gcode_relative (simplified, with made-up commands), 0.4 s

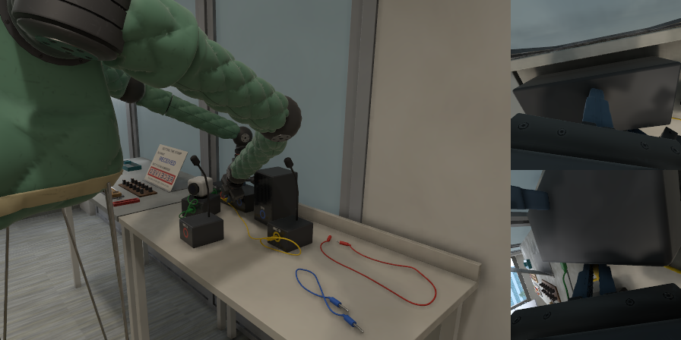R 797 425 46, 25 66 -71, -1 -73 -68, 10. L 903 458 87, 0 0 -100, -39 -92 0, 0. Base. Camera -88 -784 539, 63 74 -24, 76 -65 0

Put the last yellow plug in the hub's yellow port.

T1 G91 G1 X-3.0 Y0.4 Z-0.2 A0.0 B0.0 C0.0 S0.0
T2 G91 G1 X0.2 Y0.1 Z-0.3
